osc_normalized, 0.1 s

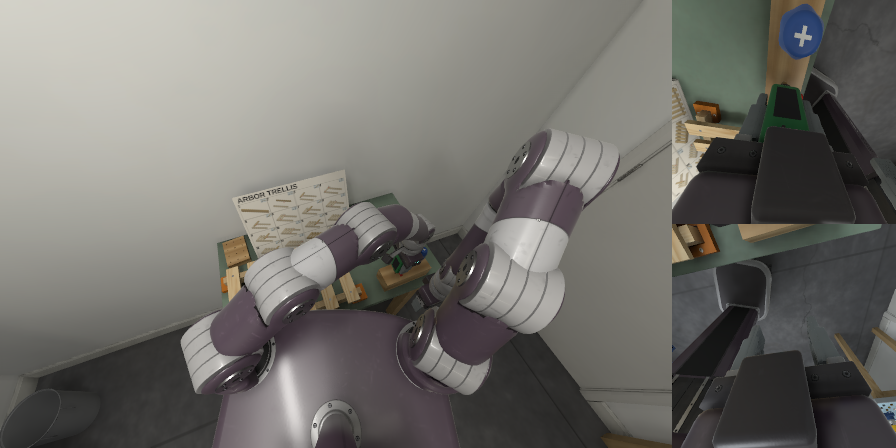R 211 -273 194, 1 -1 -100, 34 -94 1, 62. L 354 -226 154, 1 0 -100, -94 -34 -1, 46. Base. Camera 14 -3 902, 56 0 -83, 0 -100 0

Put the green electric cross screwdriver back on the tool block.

[0.000, 0.000, 0.000, 0.000, 0.000, 0.000, -0.32, 0.000, 0.000, 0.000, 0.000, 0.000, 0.000, 0.23, 0.000, 0.000, 0.000]
